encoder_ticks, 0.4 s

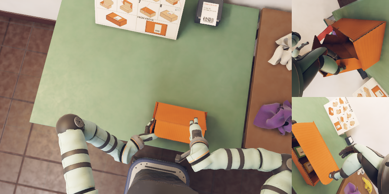R joints 68 41 -71 130 79 -123 123, 384 -63 1012, 4 -16 -99, 97 23 0, 60, tips 12 3 104, 18 76 105, 3 75 105. L joints 74 45 -128 118 -27 -81 78, 413 99 910, 95 -2 -31, 1 100 -1, 0, tips 13 -34 103, 17 -44 103, 3 -45 104. Torso joints 327. Base. Camera 282 111 2160, 18 4 -98, 19 -98 0
2823,2510,1239,3529,2943,652,3446,60,12,3,104,18,76,105,3,75,105,2895,2559,592,3395,1742,1124,2931,0,13,-34,103,17,-44,103,3,-45,104,327,0,0,2048

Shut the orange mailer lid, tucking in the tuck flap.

2803,2395,1219,3405,2923,656,3605,60,12,3,104,18,76,105,3,76,105,2895,2558,592,3393,1743,1128,2932,0,17,-60,90,16,-24,91,4,-39,101,327,0,0,2048
